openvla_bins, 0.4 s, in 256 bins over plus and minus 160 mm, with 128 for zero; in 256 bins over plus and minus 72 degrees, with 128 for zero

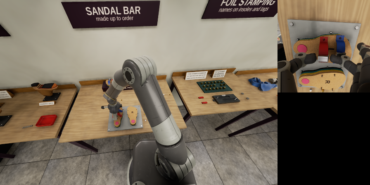R -209 203 872, -3 65 76, -11 -76 65, 32, tips 0 -30 157, 30 97 175, 0 26 160, -30 108 170. Base. Camera 1701, 0 -65 -76

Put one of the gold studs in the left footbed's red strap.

129 127 127 128 128 128 57 128 128 128 128 141 119 128 128 128 128 135 122 128 128 128
